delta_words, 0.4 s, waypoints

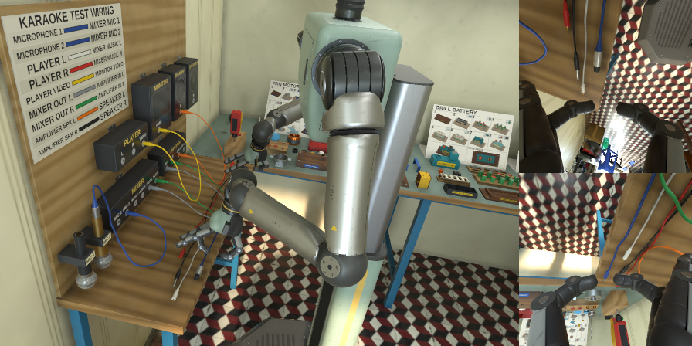R 31 722 1342, -12 91 40, -99 -7 -15, 20, tips 0 -20 129, 23 101 130, 0 18 130, -23 102 129. L -61 711 799, -27 95 -15, 96 26 -7, 28, tips 0 24 129, 23 -100 131, 0 -22 130, -23 -102 129. Base. Camera 821, 4 48 88, 100 -9 0

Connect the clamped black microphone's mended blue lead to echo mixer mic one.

R right 9 down 5 away 31 cw 5 tipleft 1 close 1t500500500i500502498m500501500r500500500 L right 16 down 17 near 4 tipnear 16 cw 10 tipright 5 open 1t500500500i500498498m500500500r500500500 B500500500
